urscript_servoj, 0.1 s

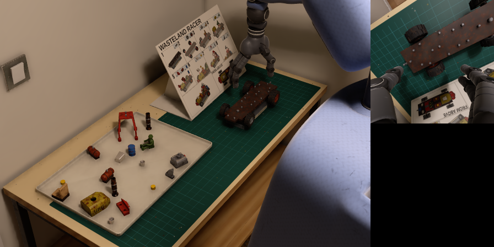R joints 97 48 -118 63 -71 14 31, 896 -610 100, 1 0 -100, 26 97 0, 135, tips 0 -81 177, 15 77 178, -15 77 178. Torso joints 790. Base. Camera -299 648 1151, 63 -50 -59, -62 -78 -1
servoj([1.7015, 0.8302, -2.0624, 1.0913, -1.2414, 0.2486, 0.5450])
rq_move(28)
set_thumb([0.000, -0.081, 0.177])
set_index([0.015, 0.077, 0.178])
set_middle([-0.015, 0.077, 0.178])
set_torso([0.790])
set_base([0.000, 0.000, 0.0000])

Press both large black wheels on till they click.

servoj([1.7273, 0.8451, -2.0653, 1.1181, -1.2681, 0.2513, 0.7759])
rq_move(9)
set_thumb([0.000, -0.086, 0.177])
set_index([0.015, 0.084, 0.178])
set_middle([-0.015, 0.084, 0.178])
set_torso([0.780])
set_base([0.000, 0.000, 0.0001])
